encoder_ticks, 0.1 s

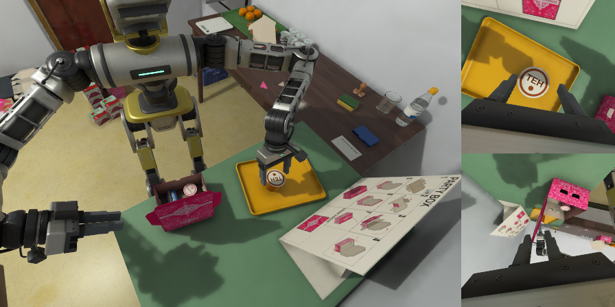R joints 65 48 -47 83 122 -79 89, 506 -159 1046, 3 87 -50, -86 -24 -46, 27. L joints 94 66 -96 113 75 -78 59, 464 299 927, 31 5 -95, 17 -99 0, 82. Torso joints 376. Base. Camera 735 -5 1570, -51 25 -82, 34 94 7
2792,2599,1511,2989,3436,1145,3066,27,3119,2796,957,3337,2902,1163,2720,82,376,0,0,2048

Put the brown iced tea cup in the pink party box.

2792,2599,1511,2989,3436,1145,3066,27,3116,2807,959,3330,2894,1171,2711,82,376,0,0,2048
